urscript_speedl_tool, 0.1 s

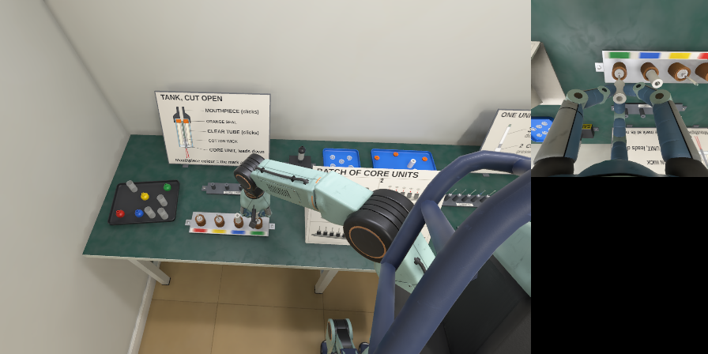R -44 873 423, 0 100 3, -84 -2 54, 14, tips 0 -14 146, 13 8 147, -13 8 147. Base. Camera 996, -1 84 54, 100 2 0

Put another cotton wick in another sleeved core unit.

speedl(in_tool([0.001, -0.004, 0.058, 0.00, 0.00, 0.00]), a=5)
rq_move(254)
set_thumb([0.000, 0.000, 0.000])
set_index([0.000, 0.000, 0.000])
set_middle([0.000, 0.000, 0.000])
set_base([0.000, 0.000, 0.00])
